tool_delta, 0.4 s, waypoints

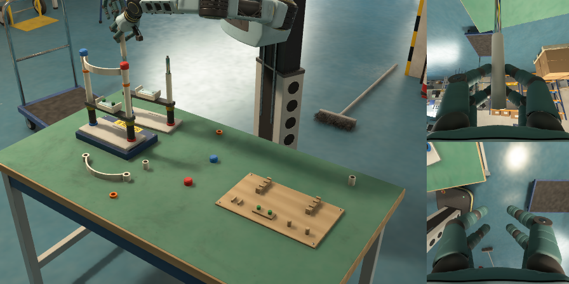R -429 737 2241, 0 100 0, -71 0 70, 29, tips 18 -23 131, 19 23 131, -19 23 131, -19 -22 131. L -353 702 1913, -44 72 53, -77 0 -64, 15, tips 18 16 131, 19 -15 130, -19 -6 127, -19 5 127. Base. Camera 1787, 0 52 85, 100 0 0

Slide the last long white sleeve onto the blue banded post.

R500501500500500500501i500500500m500500500r500500500 L575500578500500500485t500485494i500526487m500514492r500488493 B500500500
